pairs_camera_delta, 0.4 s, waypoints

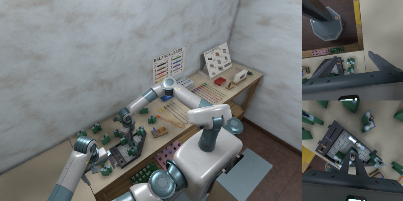R -149 280 1200, 4 74 67, 39 -63 67, 20. L -258 381 850, 5 75 66, -80 43 -43, 128. Base. Camera 1093, -5 -75 -66

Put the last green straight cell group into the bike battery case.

R: position x=+7 y=-49 z=+8 rotation rx=+0.0 ry=+0.4 rz=+0.3 grip=+10 | L: position x=+0 y=+0 z=+0 rotation rx=+0.0 ry=-0.1 rz=+0.1 | base forward=+0 left=+0 turn_left=+0.0
